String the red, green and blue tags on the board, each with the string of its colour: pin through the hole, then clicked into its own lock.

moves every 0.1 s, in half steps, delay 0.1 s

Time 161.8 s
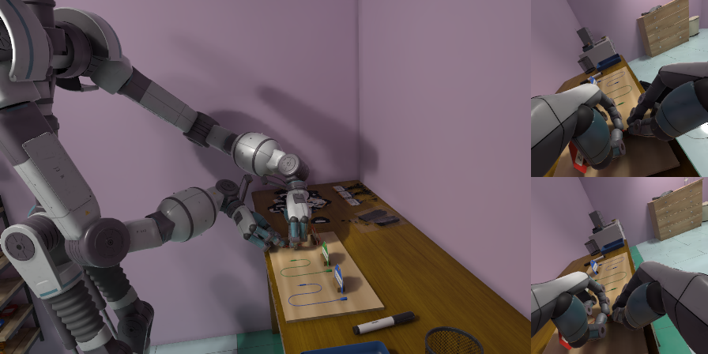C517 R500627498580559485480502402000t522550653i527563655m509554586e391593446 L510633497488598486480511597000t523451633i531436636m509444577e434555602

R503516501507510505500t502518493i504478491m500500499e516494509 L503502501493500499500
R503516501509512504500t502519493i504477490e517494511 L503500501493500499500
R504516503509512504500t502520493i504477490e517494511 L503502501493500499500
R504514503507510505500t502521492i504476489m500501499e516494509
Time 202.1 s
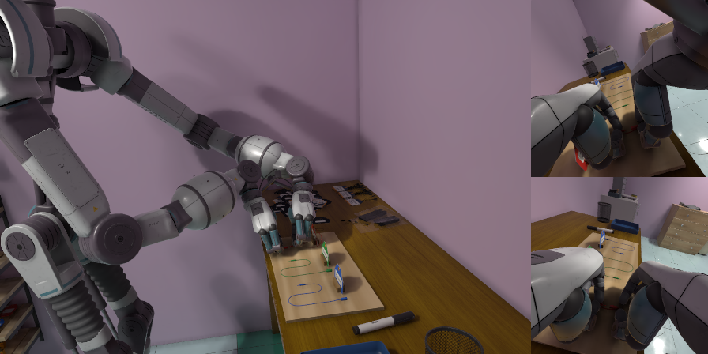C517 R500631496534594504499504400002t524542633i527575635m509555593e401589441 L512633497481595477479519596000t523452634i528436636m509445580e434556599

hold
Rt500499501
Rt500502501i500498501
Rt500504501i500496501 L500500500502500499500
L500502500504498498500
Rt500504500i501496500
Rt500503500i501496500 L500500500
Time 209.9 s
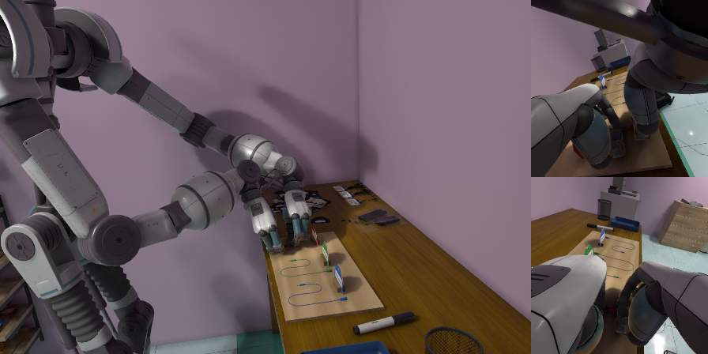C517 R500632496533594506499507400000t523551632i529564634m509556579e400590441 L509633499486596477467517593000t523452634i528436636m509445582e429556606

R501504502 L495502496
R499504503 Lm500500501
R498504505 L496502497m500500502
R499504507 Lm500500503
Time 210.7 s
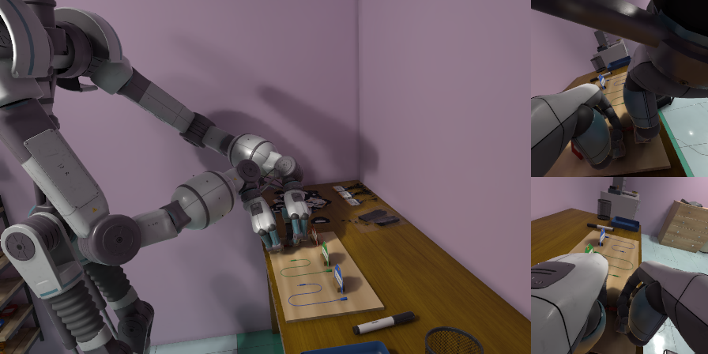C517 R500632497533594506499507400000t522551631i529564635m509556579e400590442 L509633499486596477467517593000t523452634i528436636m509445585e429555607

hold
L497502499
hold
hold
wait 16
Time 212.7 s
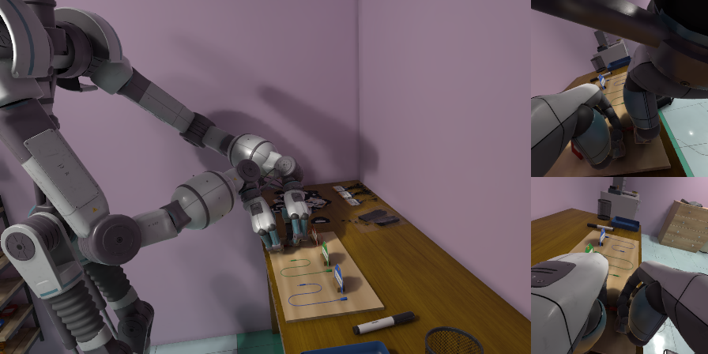C517 R500632497533594506499507400000t522551631i529564635m509556579e400590442 L509633499486596477467517593000t523452634i528436636m509445585e429555607

hold
hold
hold
hold
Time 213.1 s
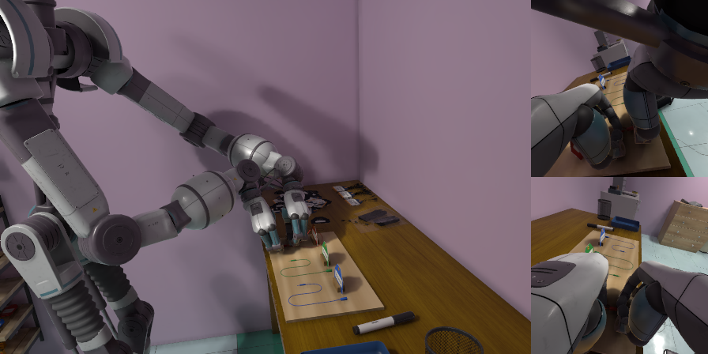C517 R500632497533594506499507400000t522551631i529564635m509556579e400590442 L509633499486596477467517593000t523452634i528436636m509445585e429555607

hold
hold
hold
hold
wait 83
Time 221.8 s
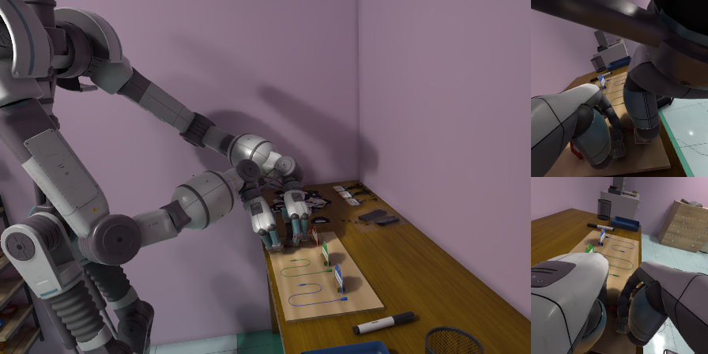C517 R500632497533594506499507400000t522551631i529564635m509556579e400590442 L509633499486596477467517593000t523452634i528436636m509445585e429555607

hold
hold
hold
hold
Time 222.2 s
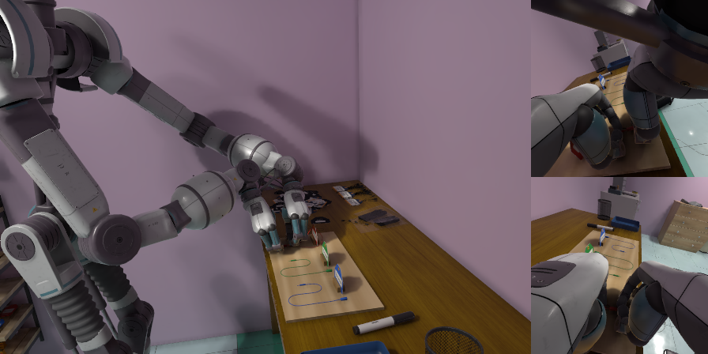C517 R500632497533594506499507400000t522551631i529564635m509556579e400590442 L509633499486596477467517593000t523452634i528436636m509445585e429555607

hold
hold
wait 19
L496502497
R504504503 L495502498
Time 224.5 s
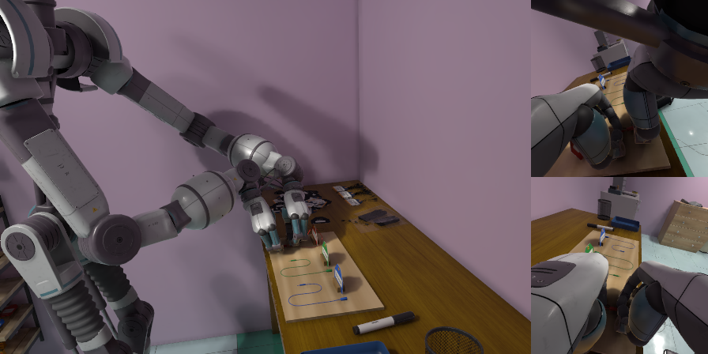C517 R500632497533594506499507400000t522551631i529564635m509556579e400590442 L509633499486596477467517593000t523452634i528436636m509445585e429555607

hold
L495502498
R505504502 L494502497
R506504503
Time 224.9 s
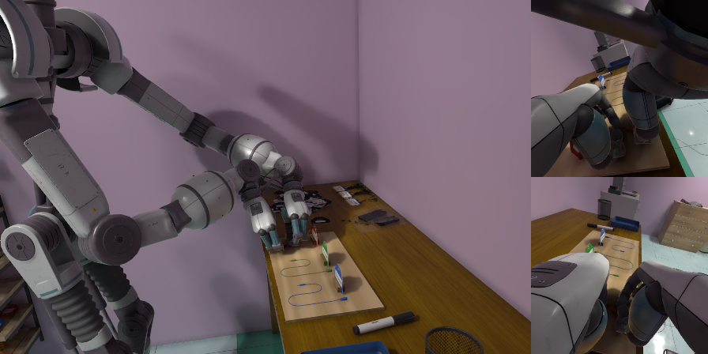C517 R500632497533594506499507400000t522551631i529564635m509556579e400590442 L509633499486596477467517593000t523452634i528436636m509445585e429555607

hold
Rt503504499i500495498
Rt503501500i500498499m500499502
Rm500499504
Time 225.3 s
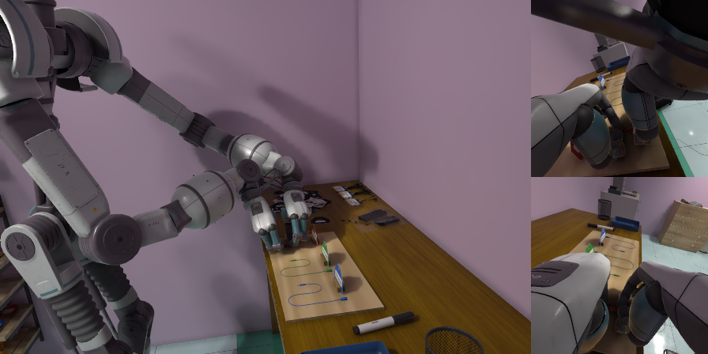C517 R500632498533594506499507400000t521551631i528565635m509556579e400590442 L509633499486596477467517593000t523452634i528436636m509445585e429556607

Rm500499505
Rm500500504
Rm500500503
R504504500m500500503 Lm500500502
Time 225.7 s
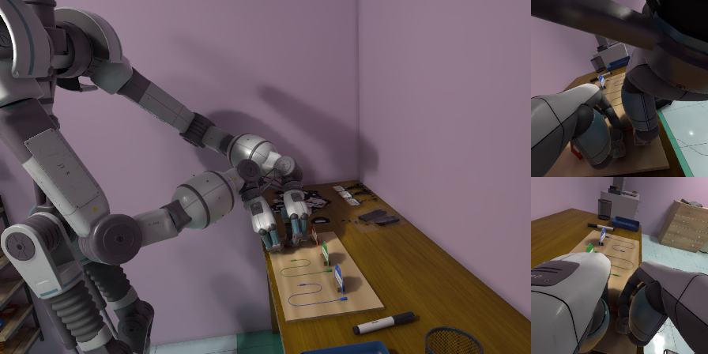C517 R500632498533594506499507400000t521551631i528565634m509555584e400590442 L508633499486596477467517593000t523452634i528436636m509445585e429556607

hold
Rm500500502 Lm500500502
R505504497m500500502 Lm500500502
hold
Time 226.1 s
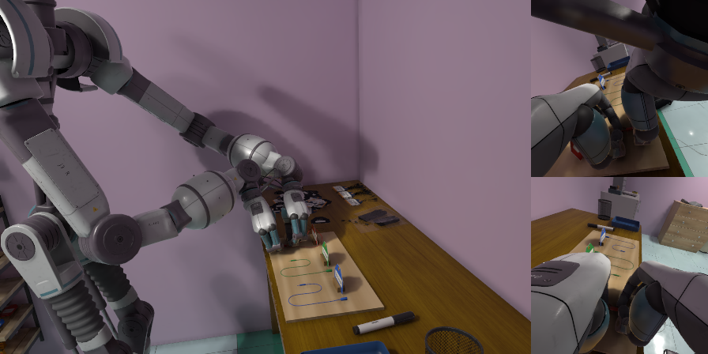C517 R500632498533594506499507400000t521551631i528565634m509555587e400590442 L508633499486596477467517593000t523452634i528436636m509445587e429556607

L495502498
Ri500497499 L495502498
R506504499t503503500i500496499 L494502497
R507504501t504503500m500500499 L494502497
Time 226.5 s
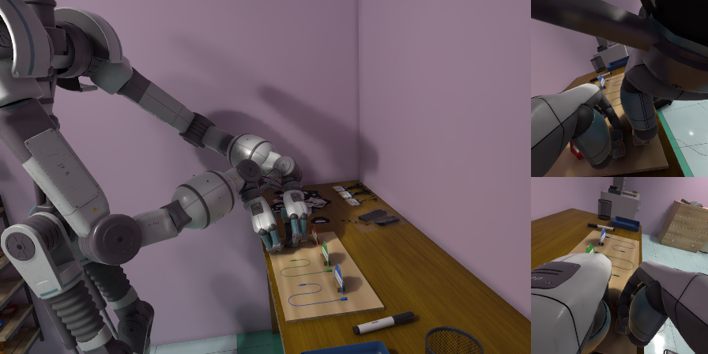C517 R500632497533594506499507400000t521551631i528565634m509555588e400590442 L508633499486596477467517593000t523452633i528436636m509445588e429556607

R507504501t504504499i501495498
Rt504503500i501497499 L495502498
Rt504501500i501498499 L495502498t502494498i501506496m500500499
Ri500498499m500500501
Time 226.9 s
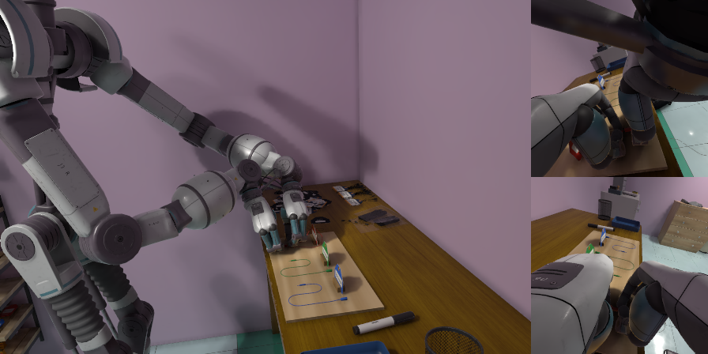C517 R501632497533594506499507400000t521551631i528564635m509555587e401590442 L508633499486596477467517593000t523452633i528435636m509445588e429556607

Lt503493497i502507495
hold
Lt503493496i502509494m500500499
Rt504503500i501497499
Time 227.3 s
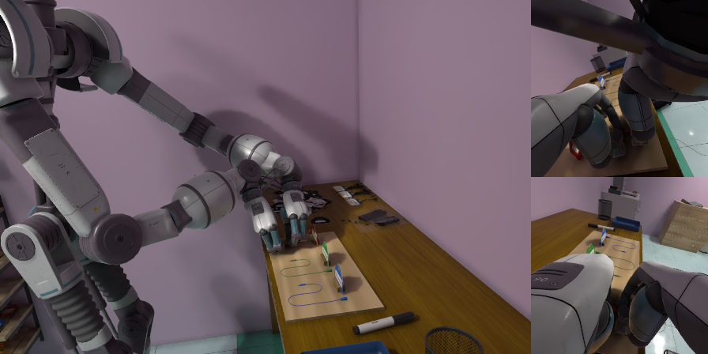C517 R501632497533594506499507400000t521550631i528564634m509555588e401589442 L508633499486596477467517593000t523451634i529435636m509445587e429556607

Lt503492496i501510494m500500499
Rt504504500i501496499m500500499
Rt504502500i500498499 Lt503490495i502511493m500500499
hold
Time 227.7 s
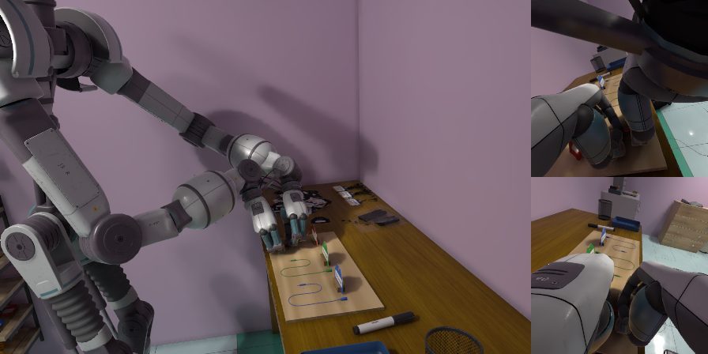C517 R501632498533594506499507400000t521551631i529564635m509555588e401589442 L508633499486596477467517593000t523451633i528435636m509445586e429556607

Ri500498499m500500501
Lt503489495i499512492m500500499
Ri500497499 Lt503488494i498513492
Rt504503500
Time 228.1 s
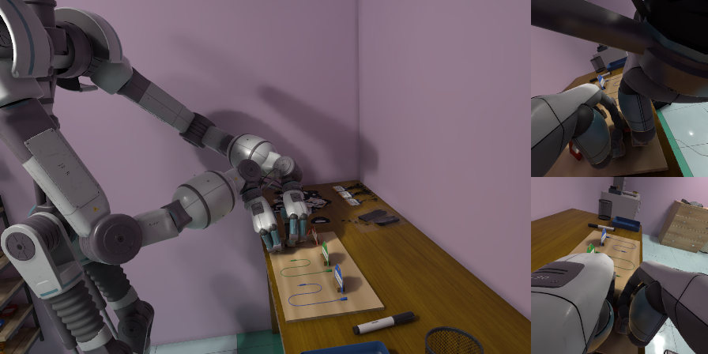C517 R501632498533594506499507400000t521551631i528565634m509555588e401589442 L508633499486596477467517593000t522451634i530436636m509445585e429556607

Ri501496499m500500499 Lt506489494i502512492m500500499
Rt504504499i501495498
Rt504505499
R504504498m500500499
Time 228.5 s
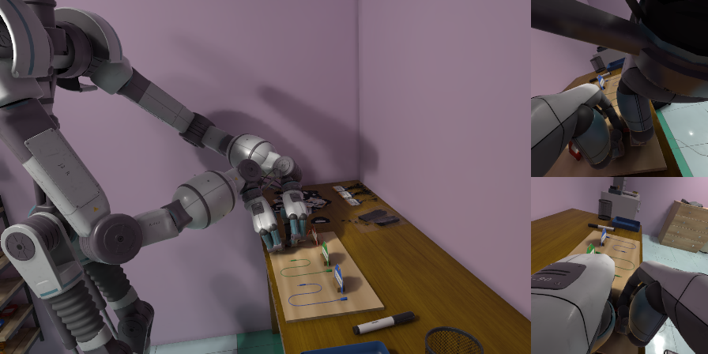C517 R501632497533594506499507400000t521551631i528564635m509555588e401589442 L508633499486596477467517593000t521451634i529436636m509445584e429556607

R504504495t503502500i500498499 L496502500t506488493i502513491
hold
R504504495m500500501 Lt506487493i502514491m500500499
R504504495t504503500i501497499
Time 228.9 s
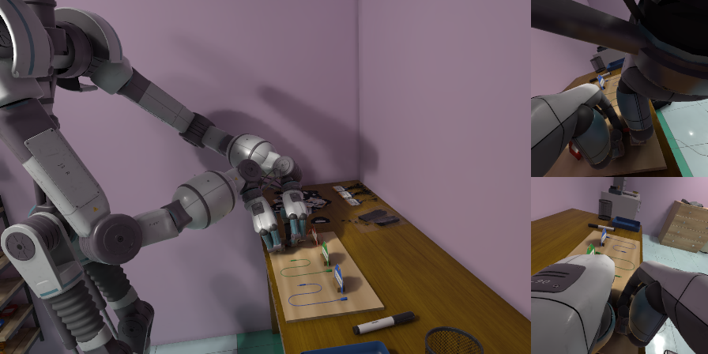C517 R501632497533594506499507400000t521550631i528564635m509555587e401589442 L508633499486596477467517593000t521451633i528436636m509445584e428556607

Rt504504499i501496498 Lt507485492i503515490
L496502500
Rt504505499i500496498m500500499
R505502497i501495498 Lt507484491i504515489m500500499
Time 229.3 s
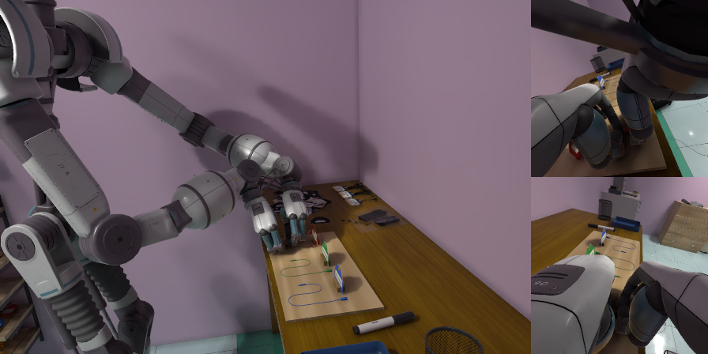C517 R501632497533594506499507400000t521550631i528564634m509555588e401590442 L508633499486596477467517593000t521451634i528436636m509445583e428556607

Rt504506498i501495497
Ri501494497m500500499 L497502499t507483490i504516489m500500498
R502504499t505507498 L499502498501500502500
Ri501493496m500500499 L500502500504500503500t507482489i504517488
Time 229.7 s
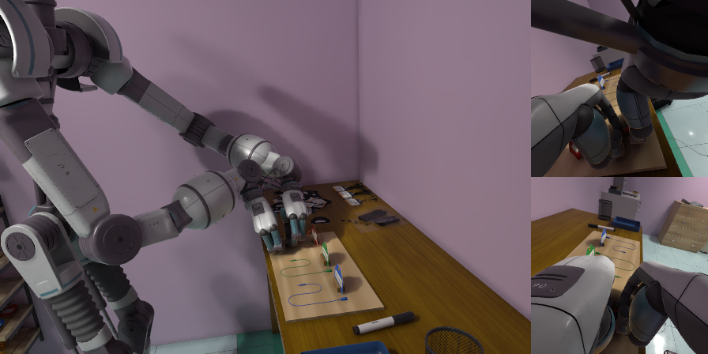C517 R501632497533594506499507400000t521550631i528564634m509555587e401590442 L508633499486596477467517593000t521451634i528436636m509445582e428556607

R500502500t504508497m500500499 L503502501505500504500
R498502501t504509497i501492496 L504502500505500504500t507481488i504518487m500499499
Ri502492495m500500499 L506502499505500504500t507482490i504516489m500499498
Rt504510496i502491495m500500499 L504502500t507484491i503515490
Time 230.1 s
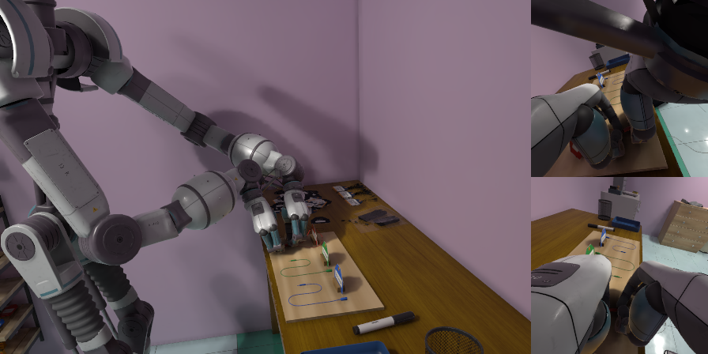C517 R501632497533594506499507400000t522551631i528564634m509555586e401590442 L508633499483596480466514593000t522451634i528436636m509445581e430555606

Ri502490494 L503502501501500502500m500500498
Rt504511495m500500499
Ri500489494m500500499 Lt507481489i504517488
Rt504512494i500489493m500500499 Lt507479487i504519486
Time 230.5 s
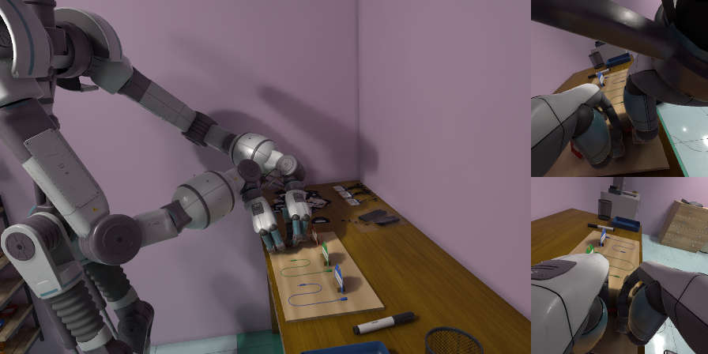C517 R501631497533594506499507400000t522551632i531563635m509555585e401590442 L509633499482596481466512593000t522451634i528436636m509444579e431554606

Ri500488493m500500499 Lt508477486i505520485
Rt504513493i501487492m500500499 Lt504488494i502511493
Rm500500499 Lt501500500i501500500
R499504498t504508497i502493496m500500496 Lt500501500i500499501
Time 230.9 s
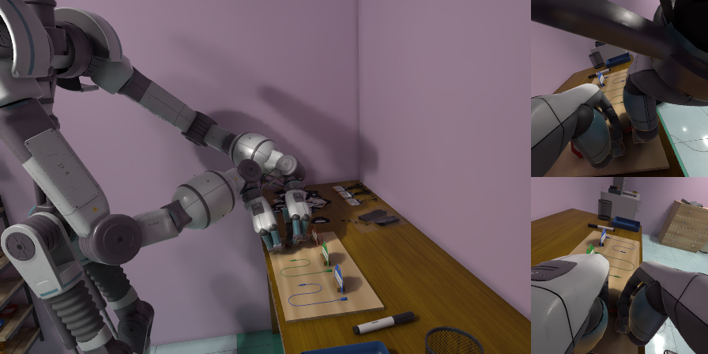C517 R501631497533594506499507400000t521551632i528563635m509555583e401590442 L509633499482596481466512593000t523451634i529437635m509445579e431554606

Rt503504498i501497498 Lt499502500i499498501
Rt503500500i500501500m500500496 Li499498501
Rt502498500i499502500m500501499 Lt499503500i499498500
Rt502503499i500497498m500500502 Lt500507500i499495500m500500501
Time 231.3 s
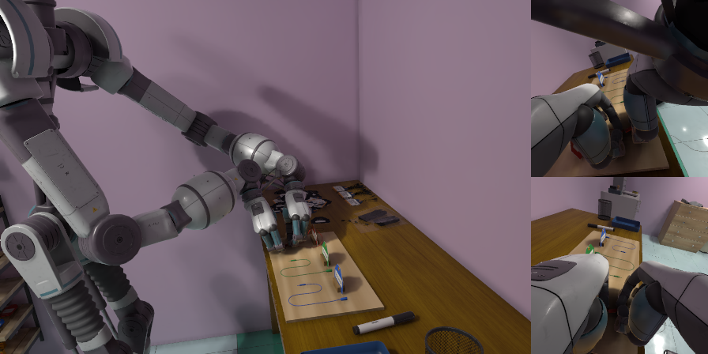C517 R501632497533594506499507400000t522551632i529565635m509555579e400590442 L508633499482596481466512593000t522451633i528435636m509445579e431554606

Rt503511494i501489493m500500504 Lt501511500i499490500m500501507
Rt504517491i503483489m500500503 Lt502513501i499491500
Rm499500500 Lt502511501m500500507
Rt505517491i503484490m500500498 Lm500500507
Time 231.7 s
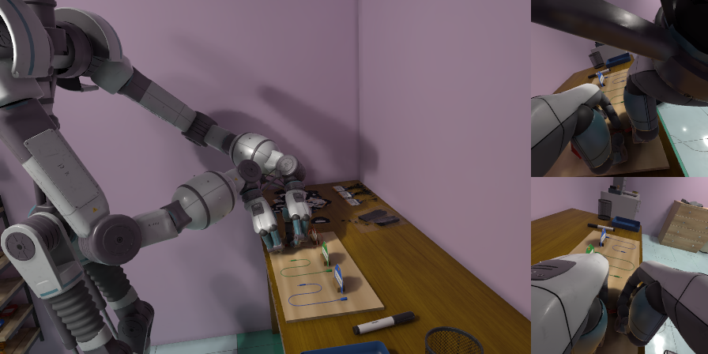C517 R501632497533594506499507400000t522551631i528564634m509555582e400590442 L509633499482596481466512593005t524461633i527426636m509446585e431554606

R500502500t505518490i504483489 Lt501505501m500500507
Rt506519490i504482489 Lt501502500i500500499
Ri504482488m500501499 Lt501501501
Rt506520489i504481488m500501499 Lt500500501
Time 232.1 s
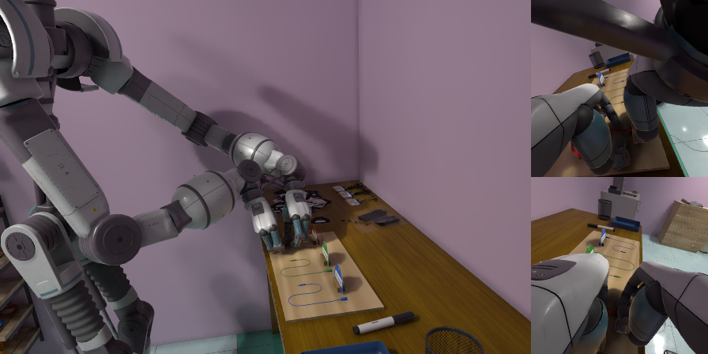C517 R501632497533594506499507400000t522551631i528563634m509555580e401590442 L509633499482596481466512593009t525465632i527425635m509446592e431554606

Ri504481487 Lt500499501
Rm500500499
Lt500499501
Lt500498501
Lt499498501
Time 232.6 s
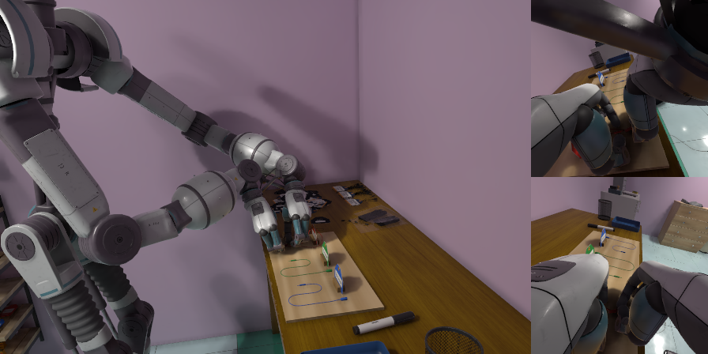C517 R501631497533594506499507400000t522551632i528563634m509556579e401590442 L509633500482596481466512593008t525463633i527425635m509446592e431554606

Lt499498501
hold
Lt499499500
Lt499499500
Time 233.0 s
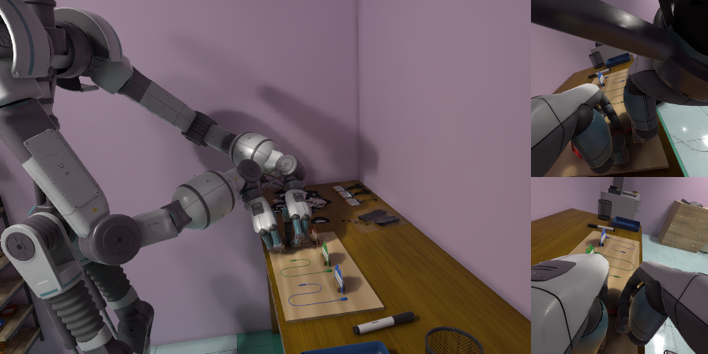C517 R501631497533594506499507400000t522551632i528563634m509556579e401590442 L508633500482596481466512593006t525461633i527425635m509446592e431554606

hold
hold
L504502500503500501500
L509500500506500503500
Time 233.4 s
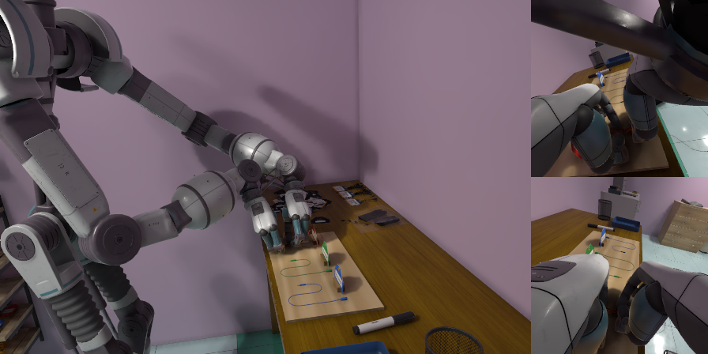C517 R501631497533594506499507400000t522551632i528563634m509556579e401590442 L508633500482596481466512593005t524460633i527425635m509446592e431554606

L512500501507500505500t499500501
L512500501507502505500
L507502501507502505500t500499500
L505504502
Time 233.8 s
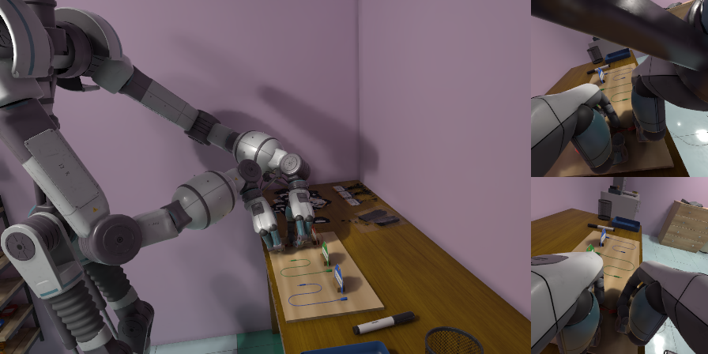C517 R501631497533594506499507400000t522551632i528563634m509556579e401590442 L510633500478597486467506594005t524460634i527425635m509446592e434553604

hold
Lt500499499
Lt500499500
L502502499
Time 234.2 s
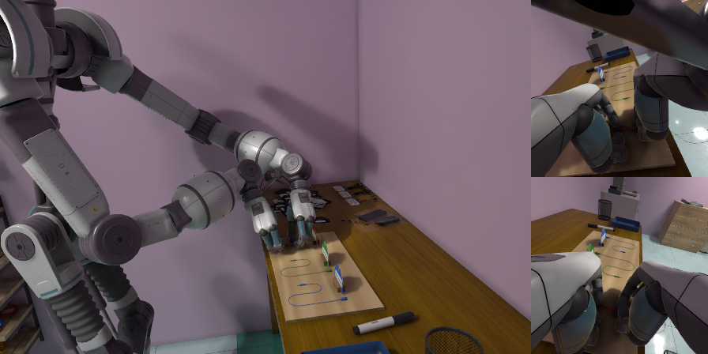C517 R501631497533594506499507400000t522551632i528563634m509556579e401590442 L511634500477597488467504594003t524459633i527425635m509446592e436552603

hold
hold
hold
hold
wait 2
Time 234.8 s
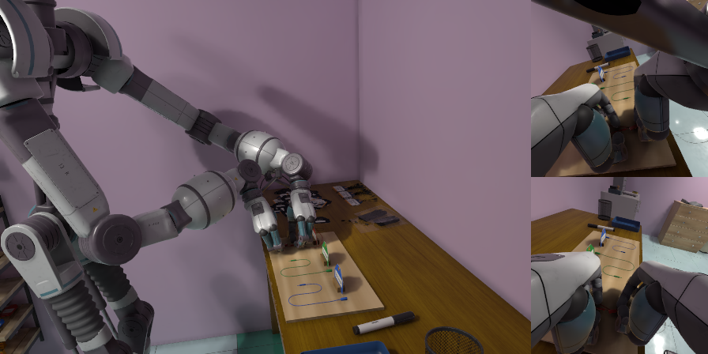C517 R501631497533594506499507400000t522551632i528563634m509556579e401590442 L511634500477597488467504594003t524458633i527425635m509446592e436552603

hold
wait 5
Lt500500501
hold
hold
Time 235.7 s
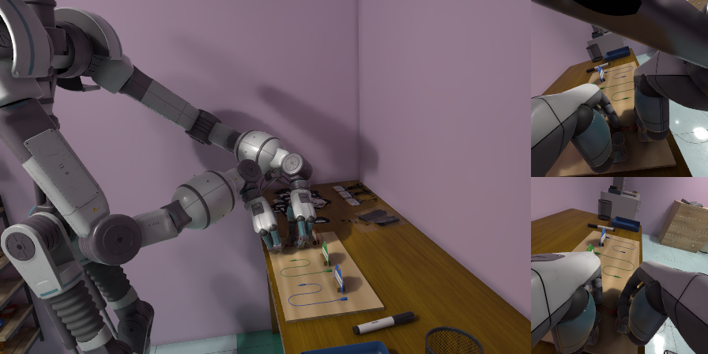C517 R501631497533594506499507400000t522551632i528563634m509556579e401590442 L511634500477597488467504594003t524458633i527425635m509446592e436552603

hold
hold
hold
hold
hold
Lt500501500
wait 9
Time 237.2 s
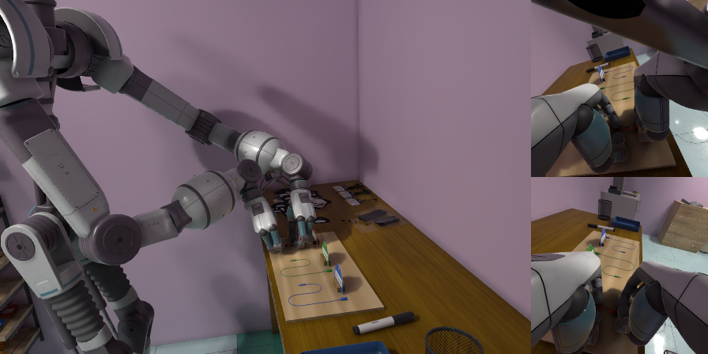C517 R501631497533594506499507400000t522551632i528563634m509556579e401590442 L511634500477597488467504594003t524458633i527425635m509446592e436552603

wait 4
Lt500496500i500504500
Lt500495500
Li500505500
Lt500496500i501505500
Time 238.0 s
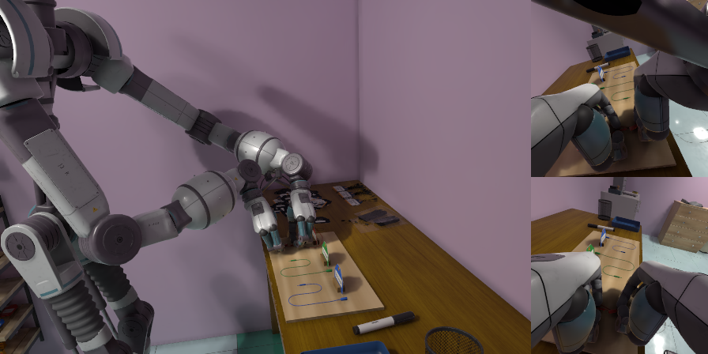C517 R501631497533594506499507400000t522551632i528563634m509556579e401590442 L511634500477597488467504594000t524455633i527428635m509446592e436553603

hold
Lt500497500i501505500
Lt500497500
Lt500497500i500502500
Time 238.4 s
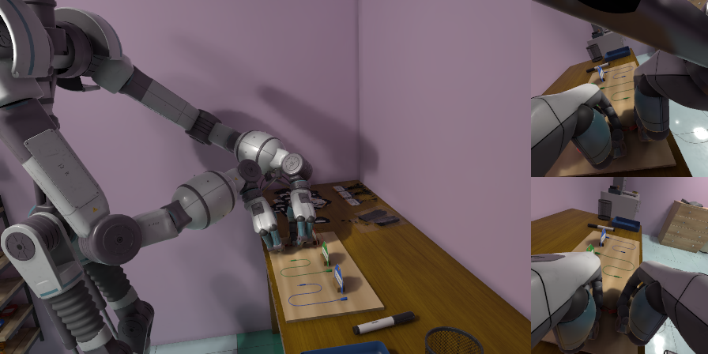C517 R501631497533594506499507400000t522551632i528563634m509556579e401590442 L511634500477597488467504594000t524452633i528433635m509446592e436553603

Lt500499499
Lt500497498i500504498m500500498
Lt501494496i501507496m500501496
hold
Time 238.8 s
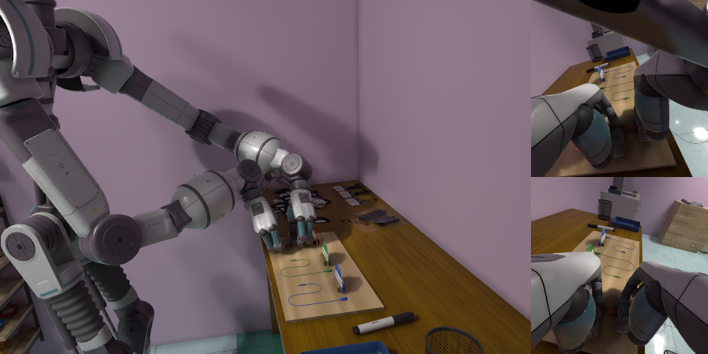C517 R501631497533594506499507400000t522551632i528563634m509556579e401590442 L511634500477597488467504594000t524451633i528434636m509445592e436553603

Lt501496498i501504498m500500496
Lm500500496
Rt505516491i503485490 Lm500500496
Ri503484489m500501497 Lm500500496
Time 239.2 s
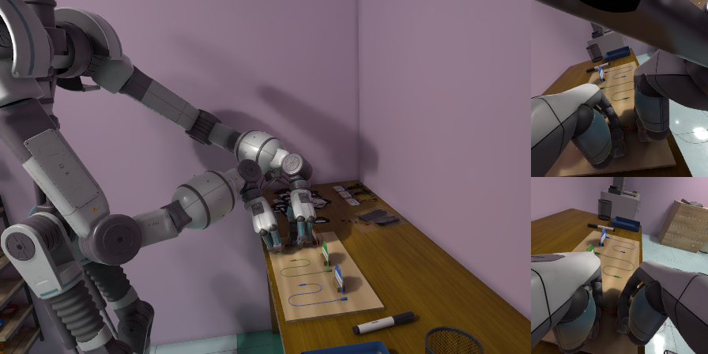C517 R501631497533594506499507400000t522551632i528563634m509556579e401590442 L511634500477597488467504594000t524451633i528434636m509446587e436553603

Rt506520488i504481487m500501498 Lm500500496
Rm500500499
Rm500499501 Lm500499497
hold
hold
